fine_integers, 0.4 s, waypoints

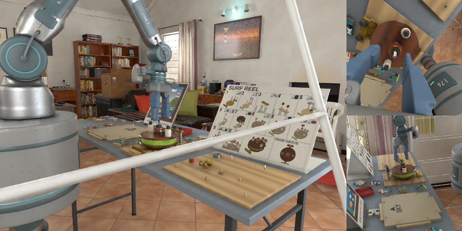R 464 -50 941, -9 -3 -100, -94 -34 10, 56. Base. Camera -56 -884 1111, 58 80 -16, 81 -59 1
46371,-5032,94101,25059,-17617,-941,5590,0,0,0

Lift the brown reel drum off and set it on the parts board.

46525,-4967,88248,25065,-17646,-872,5589,13,15,0
